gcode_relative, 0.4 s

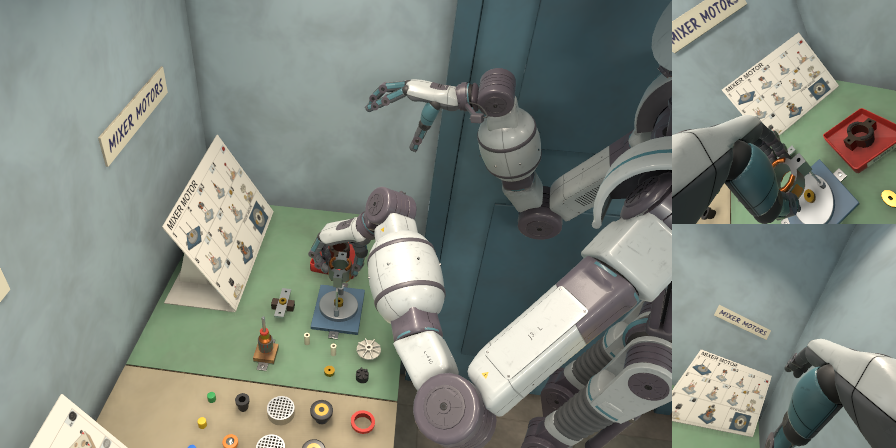R 628 -8 423, 54 21 -81, 82 9 57, 119, tips 21 -14 152, 30 130 154, 6 130 154. L 623 243 157, 1 0 -100, -97 -22 -1, 47, tips 21 -22 153, 34 -88 155, 9 -90 155. Base. Camera 86 1158 1156, 40 -66 -63, -85 -52 1

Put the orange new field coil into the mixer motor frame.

T2 G91 G1 X1.5 Y0.1 Z-5.1 A0.4 B-1.0 C0.5 S32.3
